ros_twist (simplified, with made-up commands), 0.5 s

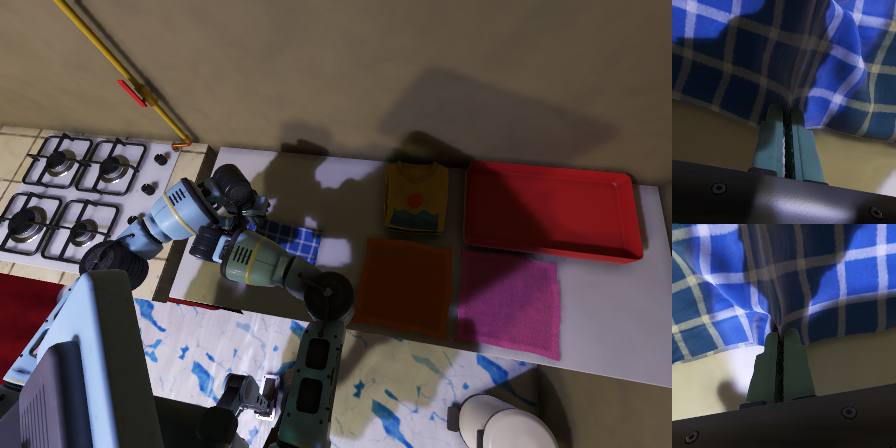R 504 29 55, 11 0 -99, 0 -100 0, 3. L 620 24 55, -10 1 -99, 0 100 1, 4. Base. Camera 337 -355 898, 33 16 -93, 16 -98 -11

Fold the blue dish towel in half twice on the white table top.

right_twist: {linear: {x: 0.000, y: 0.000, z: 0.067}, angular: {x: 0.00, y: 0.00, z: 0.00}}
right_gripper: {position: 0.004}
left_twist: {linear: {x: 0.000, y: 0.000, z: 0.068}, angular: {x: 0.00, y: 0.00, z: 0.00}}
left_gripper: {position: 0.005}
cmd_vel: {linear: {x: 0.000, y: 0.000}, angular: {z: 0.000}}
